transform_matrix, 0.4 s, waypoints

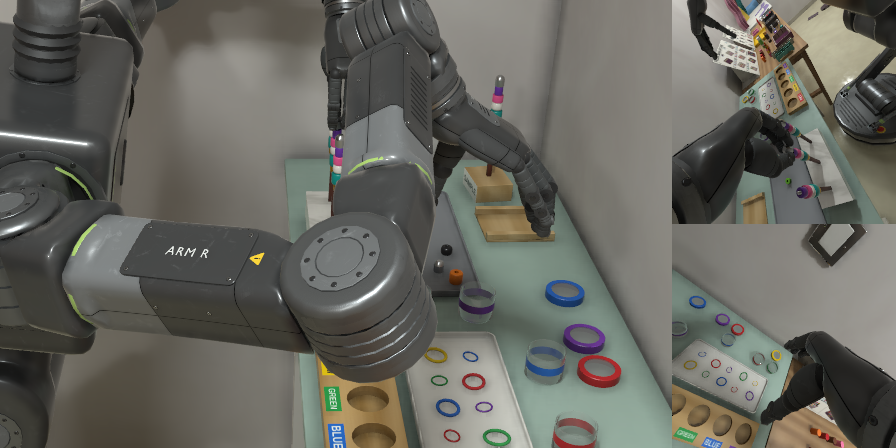R 471 -98 1054, 0 0 -100, 100 0 0, 96, tips 15 -12 123, 21 106 124, 4 106 125, -13 107 122, -28 104 102. L 367 348 964, 0 0 -100, -8 100 0, 6, tips 16 -36 124, 24 -58 124, 6 -56 125, -10 -43 56, -22 -42 51. Base. Camera 235 -1071 1584, 8 87 -48, 100 -7 4
right matrix: 0.001 1.000 -0.003 0.471 1.000 -0.001 -0.002 -0.098 -0.002 -0.003 -1.000 1.054; gripper: 0.096; thumb: 0.015 -0.012 0.123; index: 0.021 0.106 0.124; middle: 0.004 0.106 0.125; ring: -0.013 0.107 0.122; little: -0.028 0.104 0.102
left matrix: -0.996 -0.084 0.000 0.367 -0.084 0.996 -0.001 0.348 0.000 -0.001 -1.000 0.964; gripper: 0.006; thumb: 0.016 -0.036 0.124; index: 0.024 -0.058 0.124; middle: 0.006 -0.056 0.125; ring: -0.010 -0.043 0.056; little: -0.022 -0.042 0.051
base: 0.000 0.000 0.000

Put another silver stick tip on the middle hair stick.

right matrix: 0.001 1.000 -0.002 0.471 1.000 -0.001 -0.002 -0.098 -0.002 -0.002 -1.000 1.054
left matrix: -0.903 -0.429 -0.003 0.366 -0.429 0.903 -0.004 0.348 0.004 -0.002 -1.000 0.962; gripper: 0.012; thumb: 0.016 -0.033 0.124; index: 0.023 -0.062 0.125; middle: 0.006 -0.060 0.125; ring: -0.011 -0.042 0.056; little: -0.021 -0.041 0.052
